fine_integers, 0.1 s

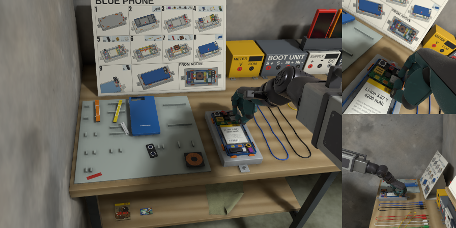R 306 -573 33, 20 8 -98, 42 -91 1, 0, tips 18 37 104, 19 59 104, 6 36 87, -8 31 79, -18 32 70. Base. Camera 356 107 588, 15 -74 -65, -97 -25 6
30627,-57319,3259,-30177,-6591,-3316,0,1772,3692,10439,1915,5874,10424,630,3579,8717,-841,3138,7851,-1829,3207,7043,0,0,0

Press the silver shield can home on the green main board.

30838,-57154,3205,-30143,-7106,-1779,0,1772,3492,10439,1915,5874,10324,630,3679,8717,-841,3138,7751,-1795,3196,7004,5,-1,0
